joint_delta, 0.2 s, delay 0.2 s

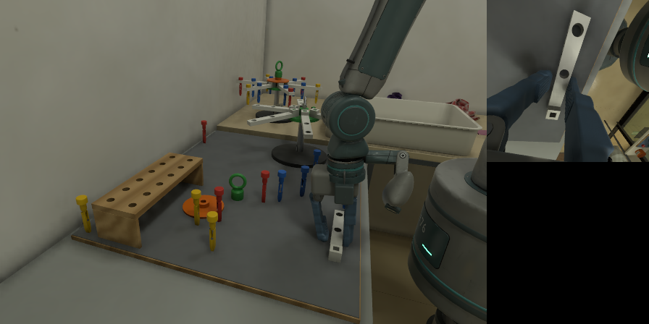R joints -17 30 133 8 24 -72, 368 116 24, -13 2 -99, -98 14 13, 29. Torso joints 142. Base. Camera 485 648 409, 15 -90 -41, -98 -18 3

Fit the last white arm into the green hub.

R501502499500500499480 B500500500
